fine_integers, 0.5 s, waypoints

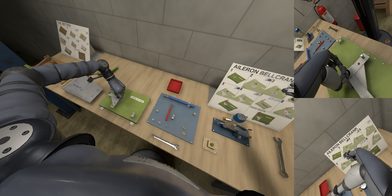R 461 -387 358, 58 69 -43, 63 -72 -29, 96, tips 15 -12 123, 21 106 124, 4 106 125, -13 107 122, -28 104 102. L 440 317 53, 1 0 -100, 45 89 1, 0, tips 26 -48 103, 19 -52 107, 7 -45 63, -10 -43 56, -22 -42 51. Base. Head 17 56. Camera 118 17 613, 54 17 -83, 29 -96 0
46107,-38680,35763,-21609,-5961,-11680,9600,1494,-1204,12306,2111,10564,12424,395,10633,12532,-1255,10668,12163,-2815,10436,10223,43986,31748,5335,7236,30493,53,0,2550,-4779,10291,1925,-5193,10656,670,-4482,6308,-1017,-4341,5584,-2178,-4157,5103,0,0,0,2930,9719

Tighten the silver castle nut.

46167,-38385,35868,-21632,-5980,-11673,9600,1492,-1200,12307,2112,10562,12425,393,10631,12533,-1256,10666,12164,-2816,10434,10224,43958,32345,5035,12620,28821,-3,0,2061,-5897,9449,2318,-3307,9395,668,-4438,6350,-1020,-4299,5578,-2143,-4155,5108,4,0,-2,2935,9715
